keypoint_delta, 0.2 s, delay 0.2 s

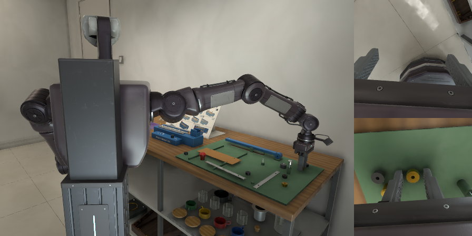R 574 454 984, 0 100 0, -71 0 -71, 33. L -456 589 1275, 0 100 0, 100 0 7, 110. Base. Camera 1237, 0 23 97, 100 -2 0

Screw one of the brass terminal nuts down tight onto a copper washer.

R499499500477500476523500523 L500500500 B500500500
